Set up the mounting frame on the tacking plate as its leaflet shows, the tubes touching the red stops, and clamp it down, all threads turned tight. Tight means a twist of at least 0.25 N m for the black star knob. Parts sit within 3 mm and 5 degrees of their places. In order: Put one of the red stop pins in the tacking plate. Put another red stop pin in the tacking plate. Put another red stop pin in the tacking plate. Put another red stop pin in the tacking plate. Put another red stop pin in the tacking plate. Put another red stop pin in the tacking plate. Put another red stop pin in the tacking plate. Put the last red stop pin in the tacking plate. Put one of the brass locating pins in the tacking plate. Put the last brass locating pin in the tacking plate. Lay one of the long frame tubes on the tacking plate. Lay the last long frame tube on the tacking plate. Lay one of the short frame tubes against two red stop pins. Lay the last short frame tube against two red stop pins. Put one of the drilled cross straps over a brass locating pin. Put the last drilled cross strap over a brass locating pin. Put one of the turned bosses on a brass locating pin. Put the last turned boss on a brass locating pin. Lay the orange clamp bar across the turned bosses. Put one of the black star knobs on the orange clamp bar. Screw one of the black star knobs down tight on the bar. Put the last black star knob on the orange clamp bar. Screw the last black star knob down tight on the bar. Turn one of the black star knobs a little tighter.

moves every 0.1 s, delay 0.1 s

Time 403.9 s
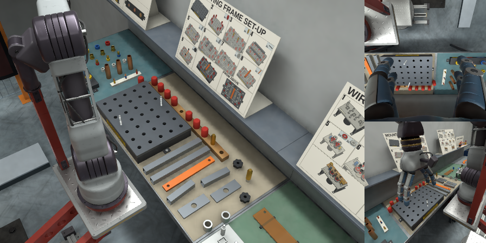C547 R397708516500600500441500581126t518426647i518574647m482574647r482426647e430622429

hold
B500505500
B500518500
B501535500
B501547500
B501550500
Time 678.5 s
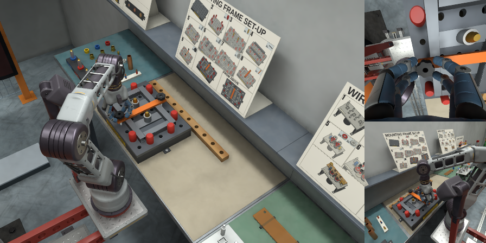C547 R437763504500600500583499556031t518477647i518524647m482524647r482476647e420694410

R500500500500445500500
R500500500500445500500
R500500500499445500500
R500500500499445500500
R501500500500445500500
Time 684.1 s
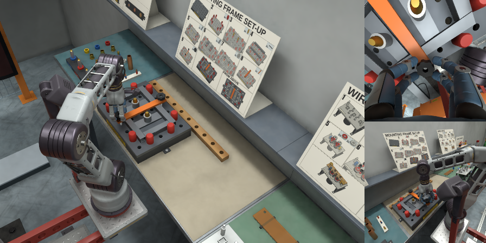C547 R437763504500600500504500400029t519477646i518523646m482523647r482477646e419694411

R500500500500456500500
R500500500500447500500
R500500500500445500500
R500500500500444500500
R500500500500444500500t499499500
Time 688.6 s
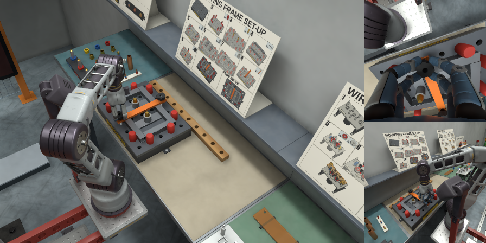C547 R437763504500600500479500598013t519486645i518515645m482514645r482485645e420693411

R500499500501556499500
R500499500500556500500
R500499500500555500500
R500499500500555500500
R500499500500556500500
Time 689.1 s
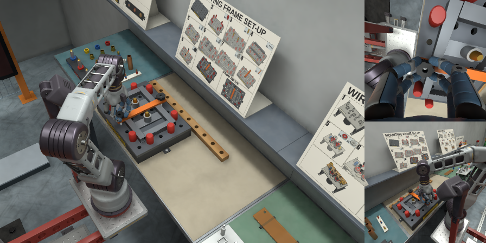C547 R437763504500600500572500569013t519486645i518515645m482514645r482485645e420693411

R500499500500556500500
R500499500501555499500
R500499500501555499500
R500499500500556500500
R500499500500556500500
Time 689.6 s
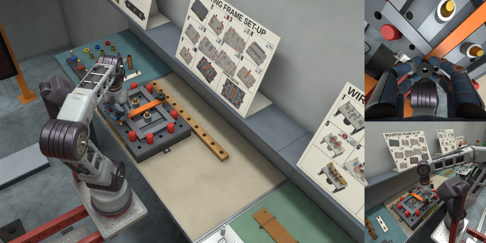C547 R437763504500600500597500476013t519486645i518515645m482514645r482485645e420694410

R500499500500556500500
R500499500500555500500t499507497i501488495m501488495r501512495
R500499500500555500500t500502499i500496499m500497499r500504499
R500499500500550499500t500499500i500501500m500501500r500499500
R500499500500531499500
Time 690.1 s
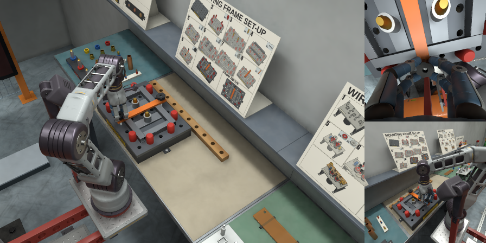C547 R437763504500600500531500405014t519485646i518515646m482515646r482484646e419694411

R500499500500512500500i500501500r500499500
Rt500499500m500500499
Rt500497500i500503500m500502500r500497500
Rt500494500i500506500m500506500r500494500
Ri500507500m500507500r500493500
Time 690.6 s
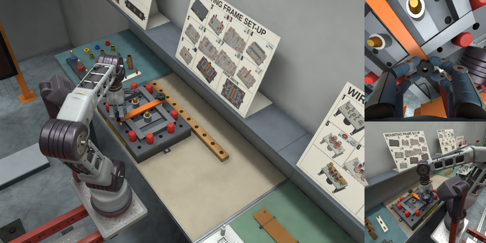C547 R437763504500600500503500400019t519482646i518518646m482517646r482482646e420694411

R500500500500498500500i500504500m500505500r500496500
R500500500500481500500t499499501m500502501r500499501
R500500500500460500500
R500500500500448500500
R500500500500445500500i500500501
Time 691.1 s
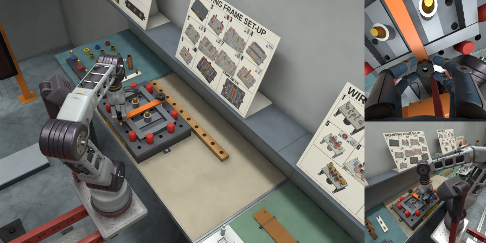C547 R437763504500600500531500405030t518477647i518523646m482524647r482476647e420694411

R500501500500444500500t500499500
R500501500499444500500
R500500500499444500500
R500499500500444500500
R500500500500444500500
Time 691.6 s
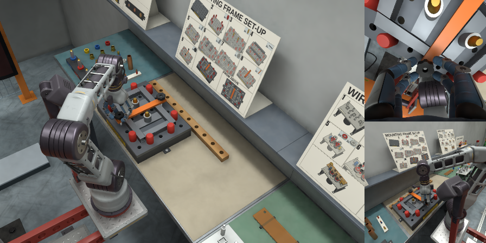C547 R437763504501600500597499476031t518476647i518524647m482524647r482477647e420693411

R500500500500444500500
R500500500499444500500
R500500500499445500500
R500500500499445501500
R500500500500444501500
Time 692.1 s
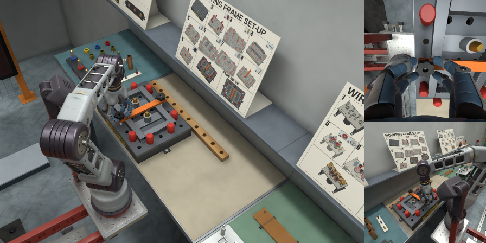C547 R437763504501600500571499570031t518476647i518523647m482524647r482477647e420694411

R500500500500444500500
R500500500500444500500
R500500500499444500500
R500500500499444500500
R500500500500444500500
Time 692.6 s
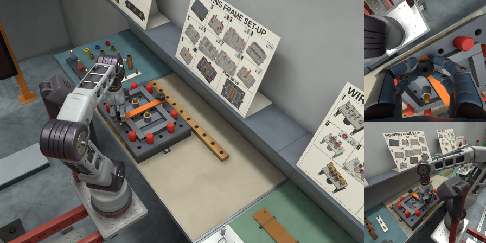C547 R437763504501600500477500597031t518476647i518523647m482524647r482477647e420694410

R500500500500445500500
R500500500500445500500
R500500500499444500500
R500500500499444500500
R500500500499444500500
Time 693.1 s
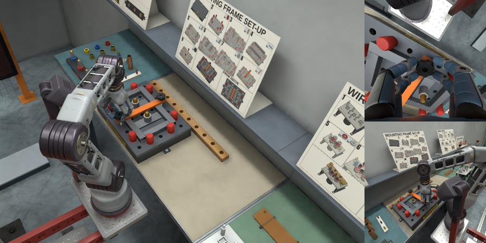C547 R437763504501600501405500531031t518476647i518523647m482524647r482477647e420694410

R500500500500444500500
R500500500500444500500
R500500500500444500500
R500500500499446500500
R500500500499463500500
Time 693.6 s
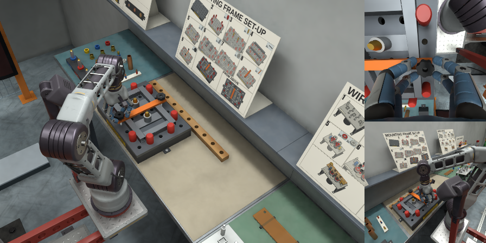C547 R437763504500600501424501435031t518476647i518523647m482524647r482477647e420694410

R500500500500484500500
hold
Rt500502500i500498500m500498500r500502500
Rt500505500i500495500m500495500r500505500
Rt500506500i500494500m500494500r500505500
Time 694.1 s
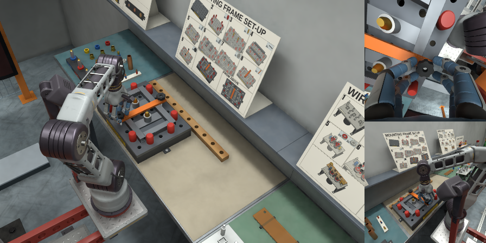C547 R437763504500600500450501413029t518477647i518523647m482523647r482478647e420694410

Rt500506500i500494500m500494500r500506500
Rt500506500i500494500m500494500r500506500
Rt500501500i500494500m500494500r500506500
Rt500505498i500494498m500494498r500506498
R500501500t500510496i500487494m500487494r500513494
R500501500500501500500t500512495i500484493m500484493r500515493
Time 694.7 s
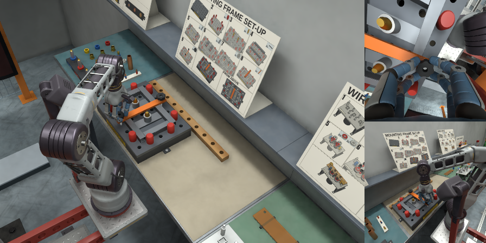C547 R437763504500600500450501414017t518483647i518516647m482516647r482484647e420694410

R500500500500518500500t500510496i500486494m500486494r500513494
R500500500500539500500
R500500500500551500500
R500499500500554500500t500510496r500513494
R500499500501555500500t500511496i500485494m500484494r500515494
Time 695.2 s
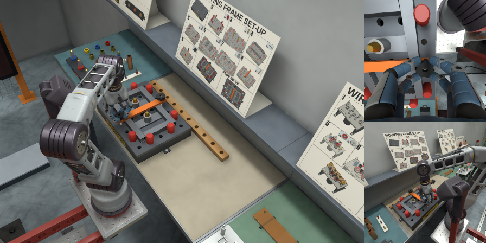C547 R437763504500600500411500454014t519485646i518515646m482515646r482485646e420694411

R500499500501555500500t500512495i500483492m500482492r500517493
R500499500500555500500t499512495i500482492r500518492
R500499500500555500500m500482492
R500499500500555500500
R500499500501554500500
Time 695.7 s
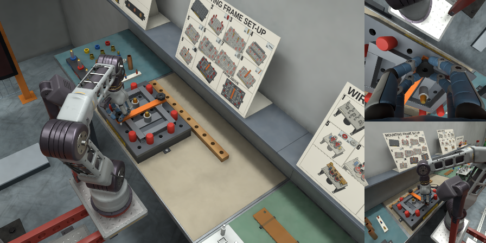C547 R437763504501600500414500550013t519486646i518514646m482514646r482485646e420694411

R500499500500554500500
R500499500500555500500
R500499500500555500500
R500499500501555499500
R500499499501555499500
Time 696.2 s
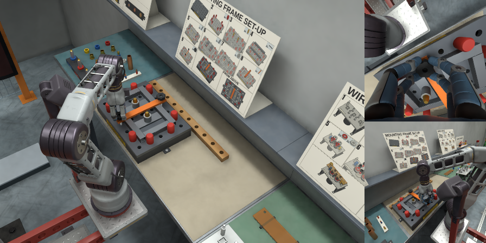C547 R437764504500600500495500600012t519486646i518514646m482514646r482485646e420693411

R500499500500554500500
R500499500500554500500
R500499500500555500500t499510496i501484493m501484493r501516493
R500499500501555500500t499508497i501487495m501487495r501513495
R500499500501555500500i501488495m501487495r501512495
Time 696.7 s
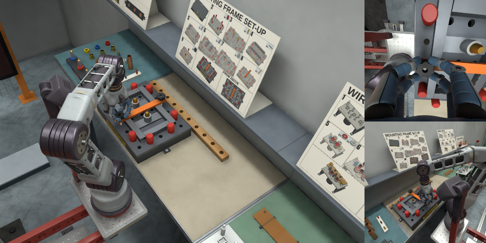C547 R438764504500600500581500558013t519486646i518514646m482515646r482485646e420693411

R499499500500555500500t499508497i501488495m501487495r501512495
R500499500500555500500i501488495m501487495r501512495
R500499500500554499500t499509496i501486494m501485493r501514494
R500499500500555499500t499511495i501484493m501483492r501516493
R500499500500555500500t500513495i501483493m501481492r501517493
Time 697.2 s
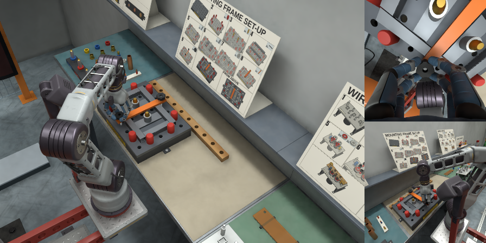C547 R437764504501600500593499464013t518485646i518514646m482515646r482486646e420694411

R500499500501554500500i501483493m501482492r501516493
R500499500500538500500i501483493m501482492r501516493
R500499500500518500500i501483492m501481491r501516493
hold
hold
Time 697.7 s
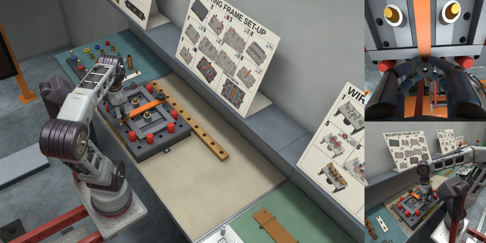C547 R437764504500600500555500416011t519486646i518513646m482514646r482487645e420694411

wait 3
R500498500
hold
hold
Rt500507497i500490496m500489496r500510496
Rt500501499i500498499m500498499r500502499
Rt500499500i500501500m500501500r500499500
hold
Rt500499500i500501500r500499500
Ri500501500m500500499r500499500
Rt500496500i500504500m500503500r500496500
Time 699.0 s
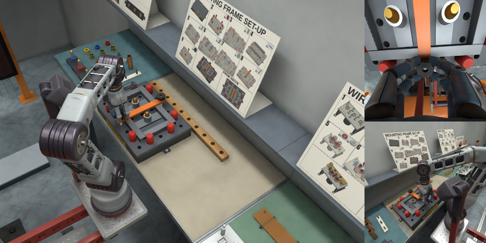C547 R437763504500600500554500416015t519483646i518514646m482517646r482485646e420694410

Rt499492500i500509500m500508500r500491500
R500499500i500511500m500509500r500490500
Rt499497500m500505500r500492500
Ri500503500m500501500r500498500
Ri500499500
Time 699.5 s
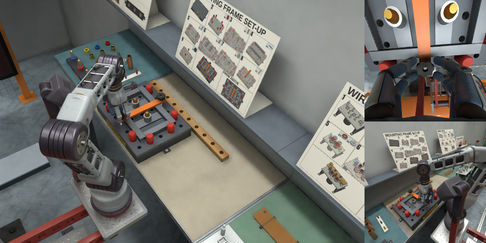C547 R437763504500600500553500415033t518476646i518525646m482525646r482475646e420694410

R500496500
R500486501
R502479502500499500500
R506479504500497500500
R509484505500493500500
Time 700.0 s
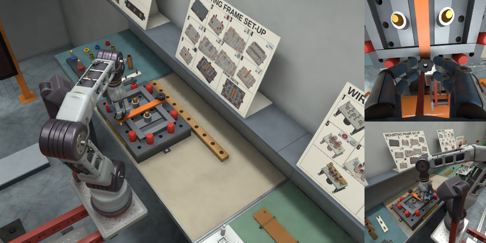C547 R438757504500600500554500416031t518476646i518524646m482524646r482476646e420694411

R510489506500487500500
R510494507499483500500
R512497509499482500500
R513499509500481500500
R514499510500481500500
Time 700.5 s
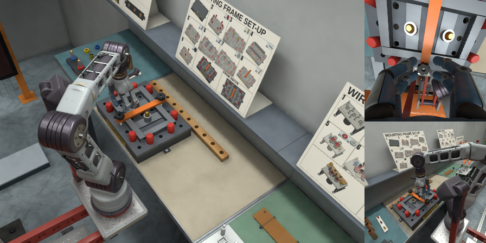C547 R444753508500600500574500433031t518476646i518524646m482524646r482476646e418692416

R515500510500481500500
R515501510500482500500
R516501511500482500500
R521502514500483500500
R526503518500483500500
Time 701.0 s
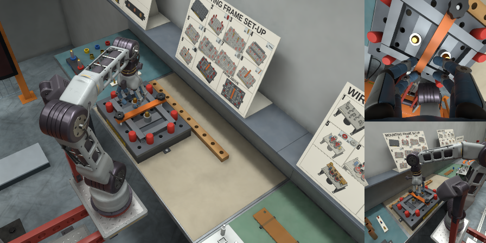C547 R452753514500600500593500462031t518476646i518524646m482524646r482476646e418689425

R528503520500482500500
R529504521500482500500
R530504521501482499500
R531504521501482499500
R530504520500481500500
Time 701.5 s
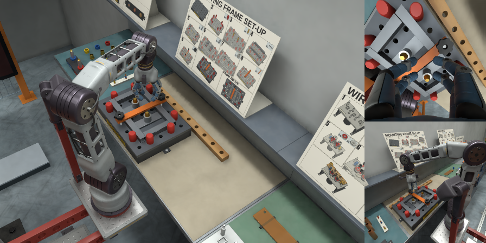C547 R467755525500600500600500494031t518476646i518524646m482524646r482476646e422686440

R527505519500483500500
R521505514500487500500
R513505509500492499500
R506503504
hold
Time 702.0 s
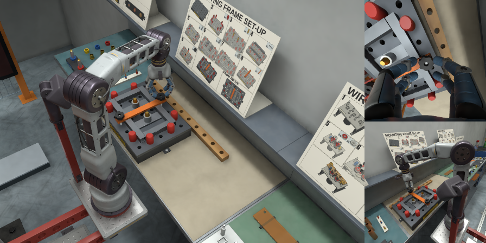C547 R478757533500600499598500518031t518477646i518524646m482524646r482476646e429686452

hold
R500500500
hold
hold
R500501500
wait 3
R500503500500499501500
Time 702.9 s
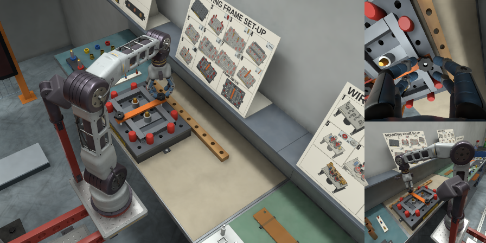C547 R478758533500600500598500517031t518477646i518524646m482524646r482476646e429686452

R500507499
R500510499
R500512500
R500511500
R500507500
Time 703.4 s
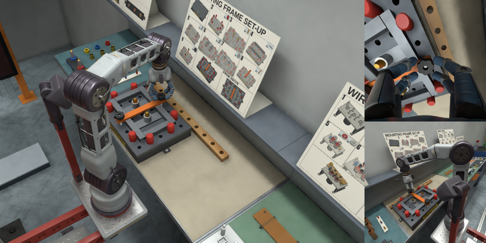C547 R478762533499600499598501518031t518477646i518524646m482524646r482476646e429686453

R500503500
hold
hold
R500500500501479500500
R500500500501457500500
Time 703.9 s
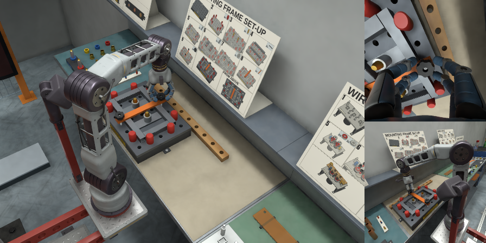C547 R478763533499600500598501521031t518477646i518524646m482524646r482476646e429686453

R500500500500448500500
R500500500500447500500
R500500500500447500500
R500500500500447500500
R500500500500447501500
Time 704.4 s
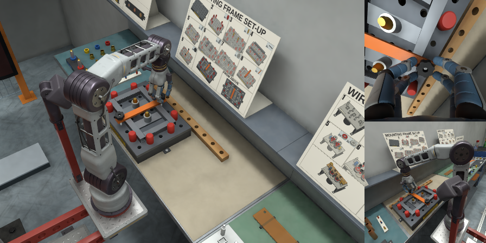C547 R478763533500600500540500592031t518477646i518524646m482524646r482476646e429686453

R500500500500447501500
R500500500501447500500
R500500500501447500500
R500500500500447500500
R500500500500450500500
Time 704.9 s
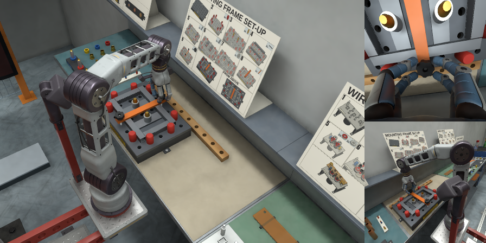C547 R478763533499600500447499585031t518477646i518524646m482524646r482476646e429686453

R500500500500468500500
hold
hold
R500500500500500500500t500501500i500499500m500499500
Rt500505500i500496500m500496500r500504500
Ri500496500
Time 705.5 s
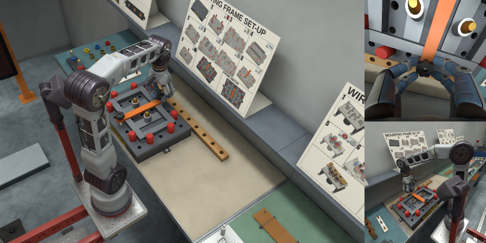C547 R478763533499600500419499559030t518477646i518523646m482524646r482476646e429686453

Rt500505500i500496500m500496500
Rt500505500i500496500m500496500r500504500
Rt500505500i500496500m500496500
Rt500499500i500496500m500496500r500504500
Ri500495500m500499500r500504500
Rt500499500i500501500m500501500r500501501
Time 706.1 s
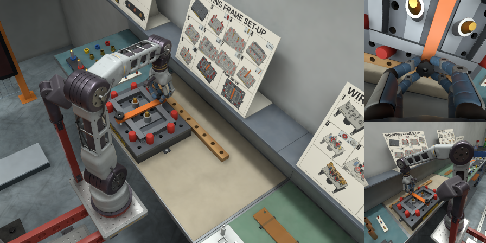C547 R478763533499600500419499559019t518483647i518517647m482518647r482482646e429686453

Rt500507498i500493498m500493498r500506498
Rt500513496i500486494m500485495r500514495
Rt500516494i500480491m500480492r500519492
R500500500500503500500t500513494r500518492
R500499500500520500500
R500499500500539500500
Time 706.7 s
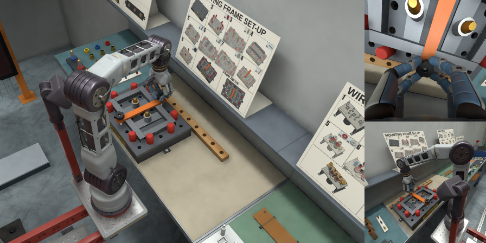C547 R478764533499600500420500560013t519486646i518515646m482515646r482485646e429686453

R500499500500548500500
R500499500500549500500
R500499500500550500500
R500499500499550500500
R500499500499550500500
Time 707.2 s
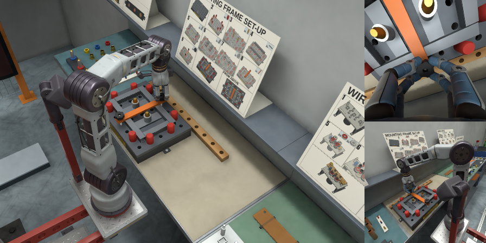C547 R478764533499600501488499599012t519486646i518514646m482515646r482485646e429686453

R500499500500550500500
R500499500500550500500
R500499500500547500500
R500499500500531500500i500484494m500482492r500515494
hold
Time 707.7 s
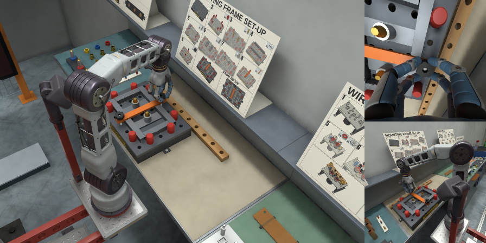C547 R478764533499600500569500572011t519486646i518513645m482515646r482486645e429686453

hold
hold
Rt499510496i500487494m500485493r500513494
Rt499502498i500496497m500494497r500504497
Rt499494500i500507500m500504500r500494500
Rt499491501i500511501m500508501r500491501
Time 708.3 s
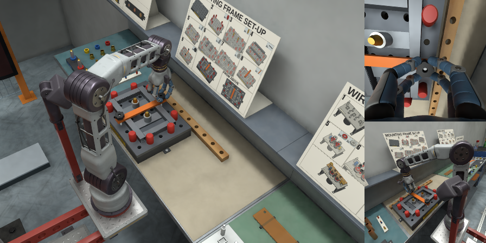C547 R479764533499600501575500566012t519485645i518513645m482516646r482486645e429686453

R500499499499502500500t500491502i500511502m500508501r500490502
Rt500494501i500508502
R500500500t500498500i500503500m500502500r500498500
Ri500500499
R500495500t500501500i500499500r500501500
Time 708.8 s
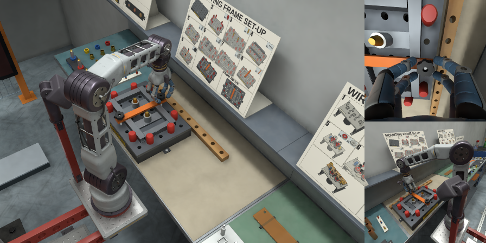C547 R478763533499600500577501564033t518476647i518525647m482524646r482476646e429686453

R499486500
R497479498t500498500i500502500m500502500r500498500
R493478496i500502500r500498500
R490480493t500497500i500503500m500503500r500497500
R489481492t500497500i500503500m500503500r500496500
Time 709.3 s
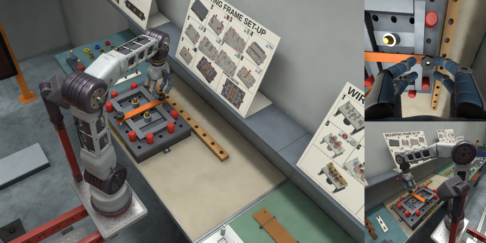C547 R476755531499600500577501564035t518474647i518525647m482525646r482475646e428686451

R488480491t500497500i500503500m500503500
R487480492t500496500i500504500m500504500r500495500
R487480492r500497500
R488481492t500495500i500505500m500505500r500495500
R488481491t500498500i500503500m500503500r500498500
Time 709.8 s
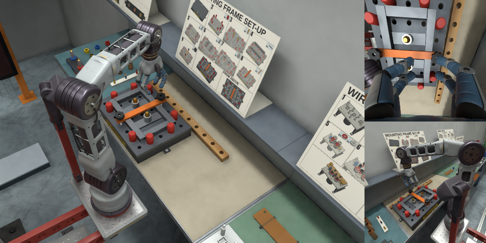C547 R470744527500600500577500564045t518469647i518530647m482530647r482469647e424686445

R488480491t500495500i500505500m500505500r500495500
R489483492t500498500i500503500m500503500r500497500
R491489494t500495500i500505500m500505500r500495500
R494494496
hold
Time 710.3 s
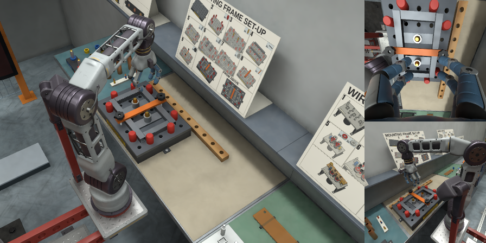C547 R464736523500600500577500564056t518464647i518536647m482536646r482464647e422686439

hold
hold
hold
hold
hold
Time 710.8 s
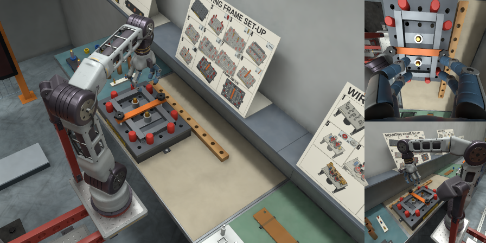C547 R464736522499600500577501564060t518462647i518538647m482538646r482462646e421686439

hold
hold
hold
hold
hold
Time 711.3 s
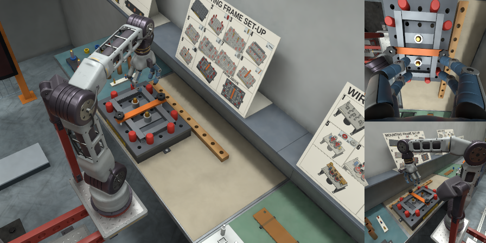C547 R464736522499600500577501564060t518462647i518538647m482538646r482462646e422686439

done
